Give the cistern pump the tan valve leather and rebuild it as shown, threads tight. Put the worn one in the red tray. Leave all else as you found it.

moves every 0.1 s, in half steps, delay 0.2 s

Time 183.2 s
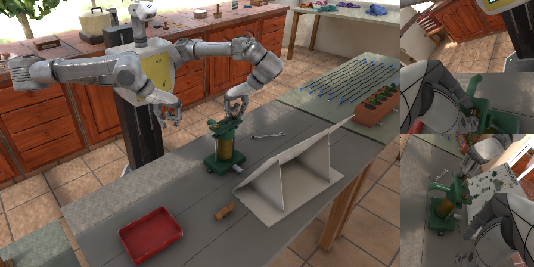C535 R470629448500600500598500518012t515531635i517571636m507547580r489543571e360584457 L530640479500600500599500487005t516465634i517435636m507453580r489457571e546600558

L500498504500492500500t500497499i500504498
L500498504500482500500t501492497i502509496m500500497r500500498
L500500504500470500500t501487495i503515495r500500497
L500498504500456500500t501487496m500500496r500500497
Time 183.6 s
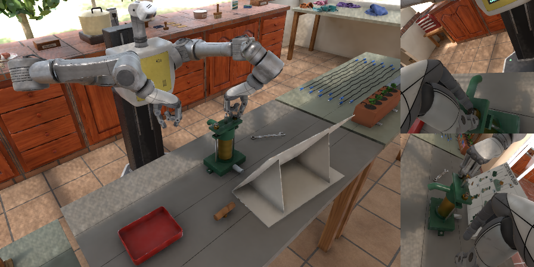C535 R470629448500600501598500518012t515531635i517571636m507547580r489543571e360584457 L530640479500600500599500488003t516464635i517437636m507453580r489457571e546600558

L500498504498432500500t501487496m500500497r500500497e543488565
L500498504498408500500t501487496m500500497r500500497
L502498506498394500500t501487496i501512496m500500497r500500497e544462597
L500498506498390500500t501487496m500500497r500500497
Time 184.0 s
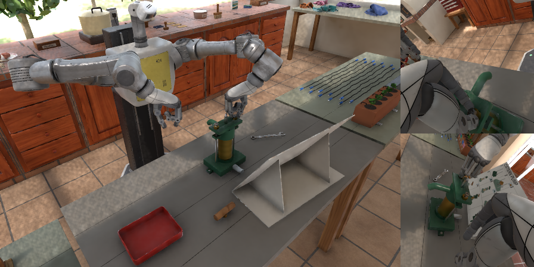C535 R470629448500600501598500518012t515531635i517571636m507547580r489543571e360584457 L530640479501600501598499520001t516463634i518439635m507453576r489456567e552598567

L500498504496394500500t501487495i501512495m500500497r500499497e508428576
L498498504496398500500t501487496m500500497r500499497
L498498504496400500500t501487496m500500497e471406534
L496498504496404500500t501487496m500500497r500499498
